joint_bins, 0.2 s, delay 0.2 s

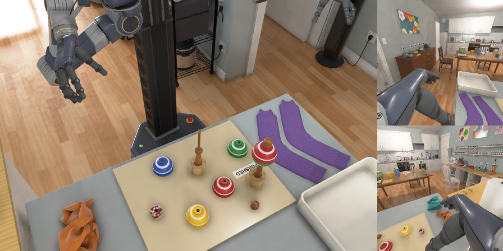R joints 92 71 -24 116 72 -103 62, 363 -446 436, 57 29 -77, 59 -80 13, 96, tips 15 -12 123, 21 106 124, 4 106 125, -13 107 122, -28 104 102. L joints 92 69 -50 101 85 -68 32, 474 428 376, 46 -49 -74, -86 -44 -25, 96, tips 15 12 123, 21 -106 124, 4 -106 125, -13 -107 122, -28 -104 102. Torso joints 591. Base. Camera 1030 -593 1016, -53 36 -77, 57 82 0

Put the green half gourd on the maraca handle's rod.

128 128 128 128 128 128 128 255 128 128 128 128 128 128 128 128 128 128 128 128 128 128 128 128 128 128 128 128 128 128 255 128 128 128 128 128 128 128 128 128 128 128 128 128 128 128 128 138 122 106
